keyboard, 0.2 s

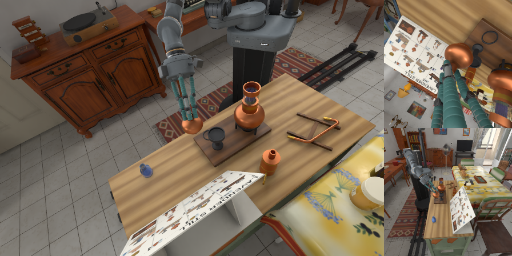R -91 505 436, 11 70 -71, -10 71 69, 29. Base. Camera 722, -13 79 60, 99 16 0

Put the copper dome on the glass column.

> d32 r33 w13 q2 x3
